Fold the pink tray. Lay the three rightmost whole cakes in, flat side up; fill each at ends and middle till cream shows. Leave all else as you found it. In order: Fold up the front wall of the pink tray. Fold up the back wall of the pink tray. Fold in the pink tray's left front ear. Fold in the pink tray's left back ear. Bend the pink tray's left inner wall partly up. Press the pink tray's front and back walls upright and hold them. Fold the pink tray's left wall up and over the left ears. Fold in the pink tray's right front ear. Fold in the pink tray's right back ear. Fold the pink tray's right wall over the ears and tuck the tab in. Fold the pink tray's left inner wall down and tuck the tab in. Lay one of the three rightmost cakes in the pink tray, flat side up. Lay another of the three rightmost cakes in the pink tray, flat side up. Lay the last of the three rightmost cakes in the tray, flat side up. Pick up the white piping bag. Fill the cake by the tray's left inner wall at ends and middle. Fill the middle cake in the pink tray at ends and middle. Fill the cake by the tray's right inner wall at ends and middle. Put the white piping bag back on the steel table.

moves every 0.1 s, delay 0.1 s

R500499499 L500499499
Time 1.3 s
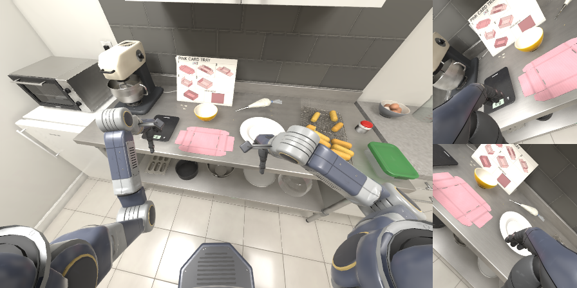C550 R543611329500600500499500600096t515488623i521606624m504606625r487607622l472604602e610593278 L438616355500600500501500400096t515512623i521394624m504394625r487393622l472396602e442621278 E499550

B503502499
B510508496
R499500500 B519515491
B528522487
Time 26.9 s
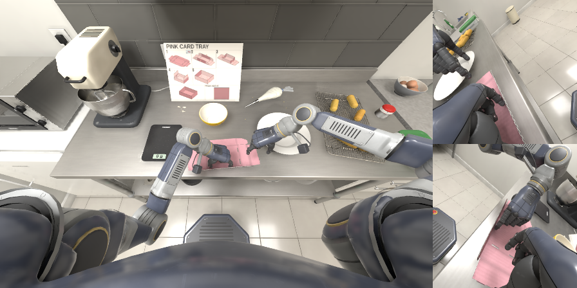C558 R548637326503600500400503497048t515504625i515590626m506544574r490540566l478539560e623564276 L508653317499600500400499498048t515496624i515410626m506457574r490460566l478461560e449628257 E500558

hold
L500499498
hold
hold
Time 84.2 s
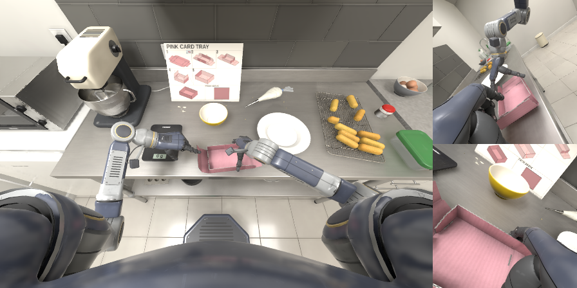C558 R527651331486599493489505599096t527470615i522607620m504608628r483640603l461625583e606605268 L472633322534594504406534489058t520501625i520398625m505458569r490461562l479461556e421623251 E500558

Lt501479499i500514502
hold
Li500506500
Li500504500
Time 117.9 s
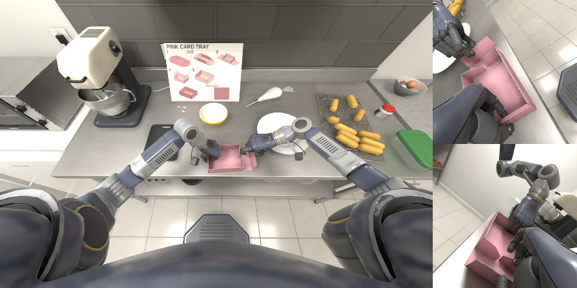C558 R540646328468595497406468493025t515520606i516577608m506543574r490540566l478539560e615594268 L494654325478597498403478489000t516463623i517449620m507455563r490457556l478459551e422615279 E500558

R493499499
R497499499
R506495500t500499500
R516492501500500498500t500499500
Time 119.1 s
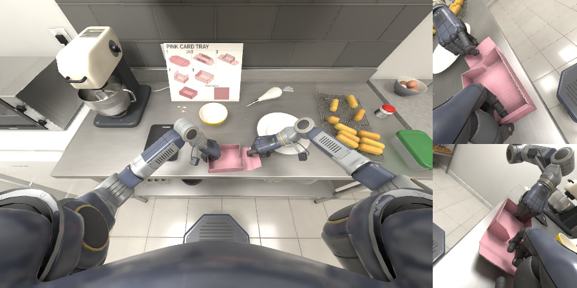C558 R550652329482598499402482493027t516517606i516577608m506543574r490540566l478539560e617590268 L494653325478598498403478489000t516463622i517449620m507455563r490457556l478459551e422615279 E500558

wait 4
R499500499
hold
hold
hold
R499508499500501498500
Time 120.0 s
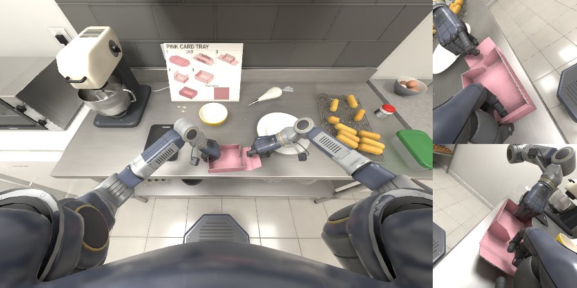C558 R550652329483598499402483492027t516517606i516577608m506543574r490540566l478539560e617590268 L494653325478598498403478489000t516463622i517449620m507455563r490457556l478459551e422615279 E500558

R497514499500501496500
R495512499
R493506499
R491502499
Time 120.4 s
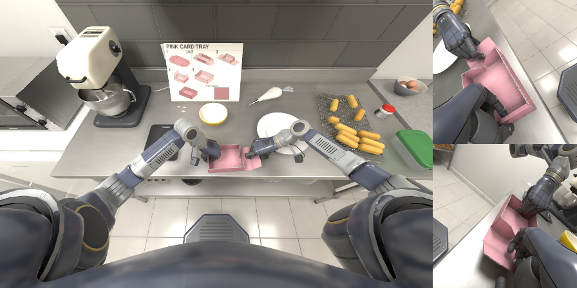C558 R549657328486599499401486493027t516517606i516577608m506543574r490540566l478539560e616591269 L494653325478598498403478489000t516463622i517449620m507455563r490457556l478459551e422615279 E500558

R489500499e499499504
R488500499500500501500e498500504
R488499499500500502500e497502502
R491497499500500503500
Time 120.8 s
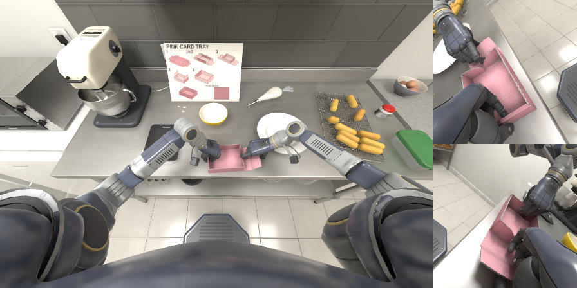C558 R545657328485599499401485493027t516517606i516577608m506543574r490540566l478539560e615592270 L494653325478598498403478489000t516463622i517449620m507455563r490457556l478459551e422615279 E500558

R494495499500500504500
R495493499500500506500
R496490500500500507500
R496488500500500507500
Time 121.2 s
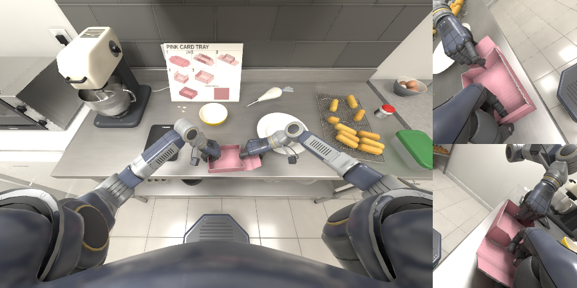C558 R541655328479598499402479493028t516517606i516577608m506543574r490540566l478539560e614594269 L494654325478598498403478489000t516463622i517449620m507455563r490457556l478459551e422615279 E500558

R495487499499500506500
R493486499499500505500
R492486499500500505500
R489486499500500504500e501499502
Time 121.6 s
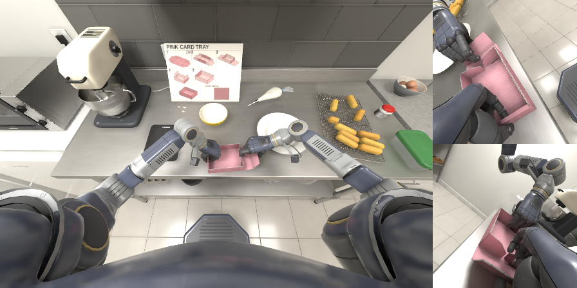C558 R540651328471596498405471493028t516517607i516577608m506543574r490540566l478539560e614595268 L494654325478598498403478489000t516463623i517449620m507455563r490457556l478459551e422615279 E500558

R486487499t500501500e501497505
R485490499e500497506
R485492499500500499500e500496507
R484494498500500496500
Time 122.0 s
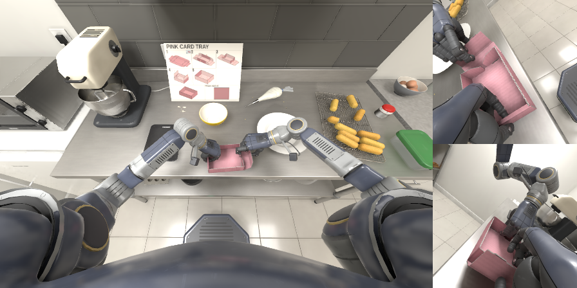C558 R534644327467594498406467494028t517517607i516577608m506543574r490540566l478539560e614594269 L494653325478598498403478489000t516463622i517449620m507455563r490457556l478459551e422615279 E500558

R483496498500500494500
R483498499501500495500t499501499
R484499499501500497500
R487500498500500498500
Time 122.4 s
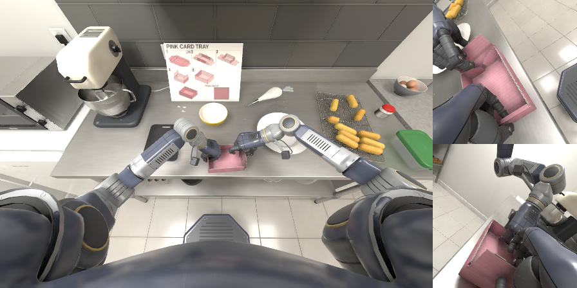C558 R528642327473596498404473493028t516517607i516577608m506543574r490540566l478539560e614591274 L494653325478598498403478489000t516463622i517449620m507455563r490457556l478459551e422615279 E500558

R489501498
R490501499500500499500
R491500499t499505498
R495498499500500496500
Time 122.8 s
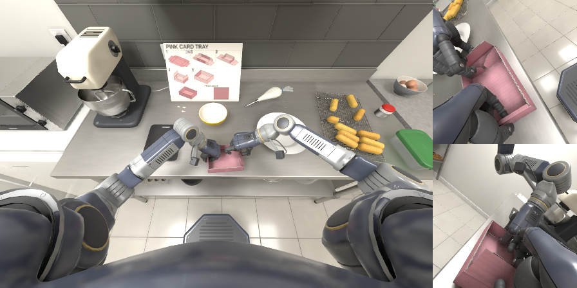C558 R523642327476597499403476493029t516516607i516577608m506543574r490540566l478539560e612591277 L494653325478597498403478489000t516463622i517449620m507455563r490457556l478459551e421615279 E500558

R499493499500500493500e503483512
R501489500501500491500e504477515
R502486500501500491500e503477514
R505485500501500493500e503481509
